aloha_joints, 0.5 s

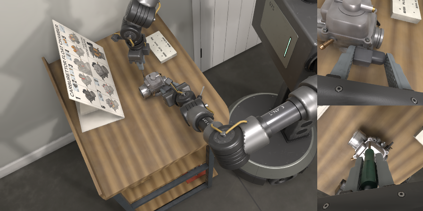R joints 117 9 -128 79 -62 33 3, 605 -148 966, 0 0 -100, -41 -91 0, 20. L joints 85 17 -118 100 -6 -10 -94, 523 -86 834, 19 -79 -58, -97 -24 0, 50. Torso joints 672. Base. Camera 623 654 1989, -3 -50 -86, -96 26 -12
[1.490, 0.292, -2.067, 1.739, -0.096, -0.167, -1.645, 0.46, 2.048, 0.159, -2.227, 1.380, -1.090, 0.569, 0.050, 0.18, 0.672, 0.000, 0.000, 0.000]

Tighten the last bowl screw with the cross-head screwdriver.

[1.489, 0.290, -2.069, 1.737, -0.096, -0.172, -1.648, 0.37, 2.053, 0.172, -2.238, 1.392, -1.077, 0.564, -1.146, 0.09, 0.672, 0.000, 0.000, 0.000]
